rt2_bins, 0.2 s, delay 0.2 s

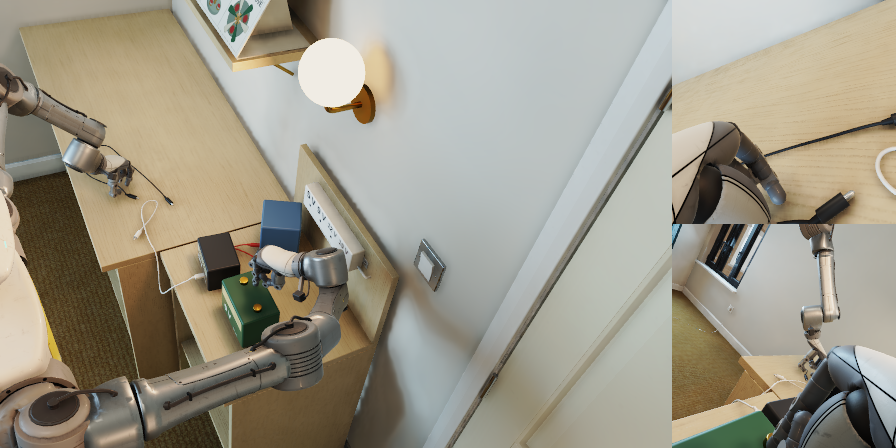R 603 108 919, -23 26 -94, -39 86 33, 0, tips 22 47 87, 19 49 133, 6 47 80, -11 43 71. L 467 697 771, 4 -5 -100, -81 -59 -1, 12, tips 16 -30 122, 18 -71 123, 7 -47 80, -11 -43 71. Base. Camera 124 -706 2153, 45 52 -73, 83 -54 13

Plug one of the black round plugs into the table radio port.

0 128 128 128 128 128 128 255 128 128 128 128 128 128 128 128 128 128 128 128 131 120 123 125 126 133 224 128 128 128 128 128 128 128 128 128 128 128 128 128 128 128
